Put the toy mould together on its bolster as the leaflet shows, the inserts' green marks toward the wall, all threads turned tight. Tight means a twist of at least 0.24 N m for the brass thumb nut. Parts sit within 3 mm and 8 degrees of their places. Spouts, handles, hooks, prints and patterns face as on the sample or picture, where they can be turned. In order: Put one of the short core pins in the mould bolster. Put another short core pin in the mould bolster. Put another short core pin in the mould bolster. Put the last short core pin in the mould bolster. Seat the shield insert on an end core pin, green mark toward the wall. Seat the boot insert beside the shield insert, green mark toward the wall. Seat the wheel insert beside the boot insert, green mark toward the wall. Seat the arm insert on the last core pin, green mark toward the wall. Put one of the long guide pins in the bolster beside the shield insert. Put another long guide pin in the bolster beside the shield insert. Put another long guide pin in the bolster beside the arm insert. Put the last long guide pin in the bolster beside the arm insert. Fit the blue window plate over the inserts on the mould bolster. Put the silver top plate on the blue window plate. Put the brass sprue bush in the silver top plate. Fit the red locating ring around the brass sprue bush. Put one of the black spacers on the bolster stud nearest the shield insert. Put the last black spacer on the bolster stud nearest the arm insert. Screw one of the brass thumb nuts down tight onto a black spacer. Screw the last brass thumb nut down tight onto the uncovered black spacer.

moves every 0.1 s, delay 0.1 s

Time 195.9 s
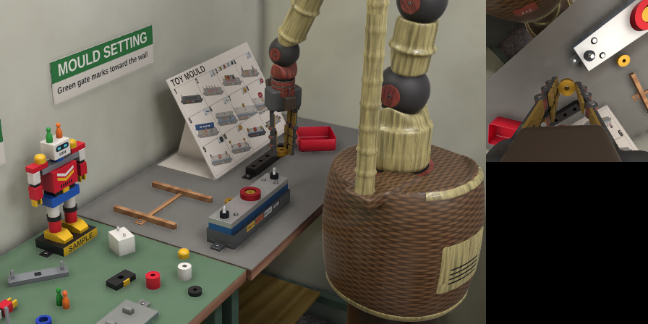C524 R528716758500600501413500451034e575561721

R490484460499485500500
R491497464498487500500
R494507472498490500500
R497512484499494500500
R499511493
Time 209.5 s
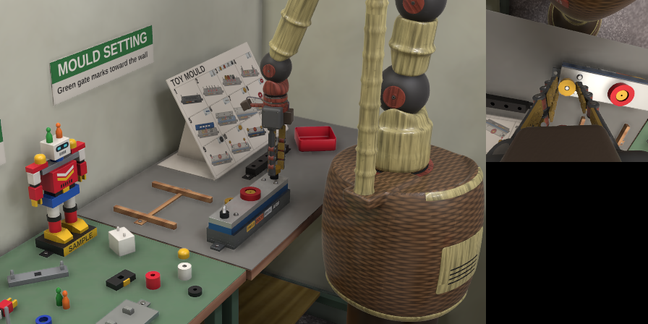C524 R524725743500600500474500403042e567563719

hold
hold
hold
R501499500500488500500
R501499500500475500500
R501498499500459500500
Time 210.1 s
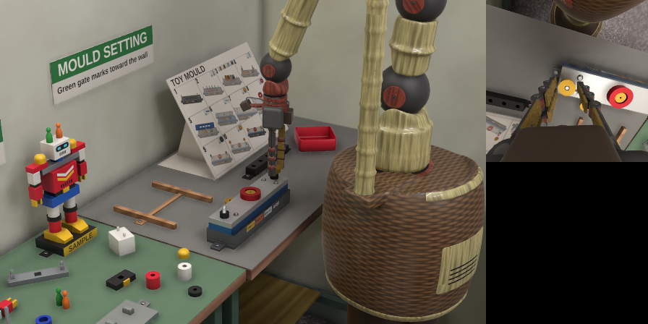C524 R523725743500600500490500401042e567563719

R502498499500449500500
R502498499500442500500
R502499500500441500500
R502499500500441500500
R502499500500441500500
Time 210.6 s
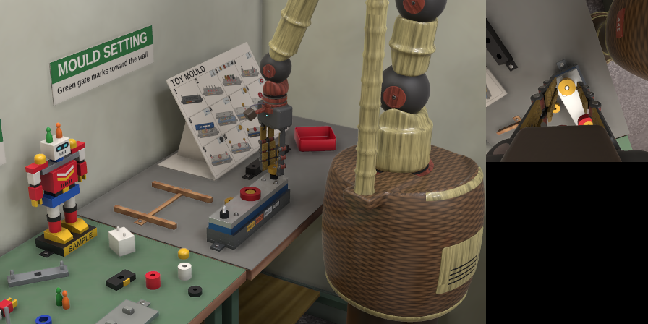C524 R523725742500600501568501427042e567563719

R502498500500441500500
R502498500499441500500
R502499500499441500500
R502499500500441500500
R502499500500441500500
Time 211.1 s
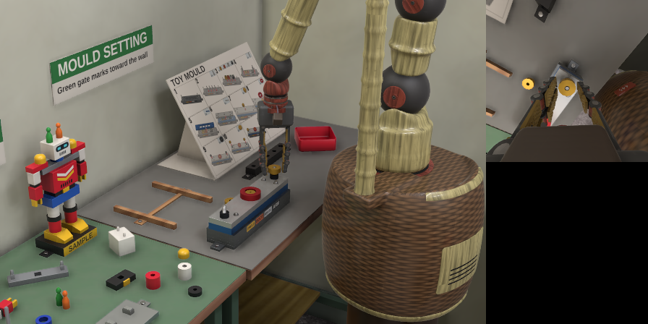C524 R524725742499600501595500530042e567563719

R502498499500441500500
R502498500500441500500
R502498500500441500500
R502499500500441500500
R502499500500441500500
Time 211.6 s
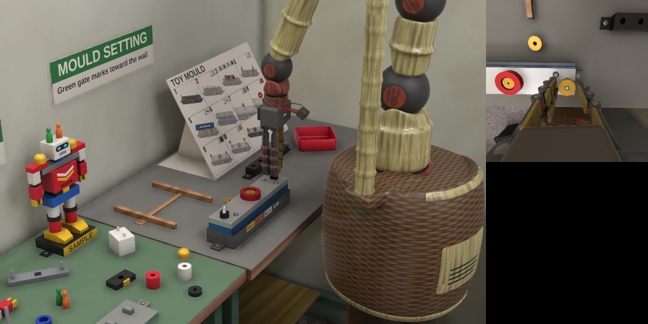C524 R524725742500600501534500594042e567563719

R501499500500441500500
R501498501500441500500
R501498501500441500500
R501498500500441501500
R501499500500441501500
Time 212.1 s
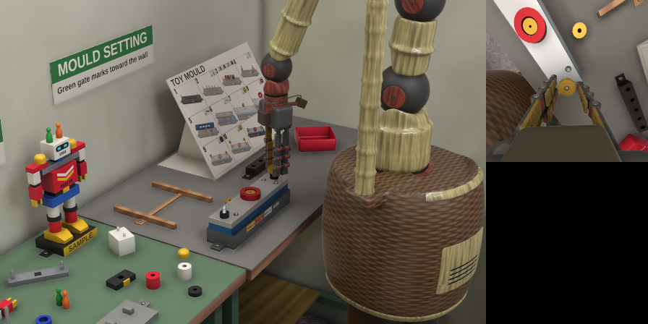C524 R524725743500600500438500578042e567563719

R501499500500441500500
R501499500500441500500
R501498500500441500500
R501498500500441500500
R501498500500443500500
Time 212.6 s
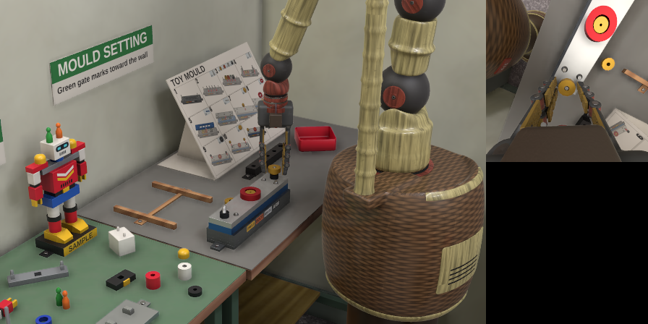C524 R524725743500600500401500488042e567563719

R501499500500452500500
R501499500500464501481
R501499500500478501500
R502498500500489500500
R502498500500496500500
